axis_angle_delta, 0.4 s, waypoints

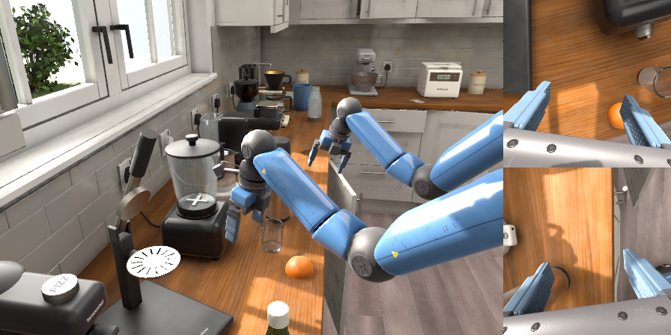R 636 -419 167, 34 -13 -93, -86 -45 -26, 94. L 657 68 175, 22 -5 -97, -10 -99 3, 94. Camera 213 767 671, 48 -79 -38, -86 -51 -2

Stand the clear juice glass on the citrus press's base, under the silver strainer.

right position: 0.0 0.0 -0.1
left position: -2.1 -11.0 -2.2; rotation: -0.07 -0.99 -0.11 25.1
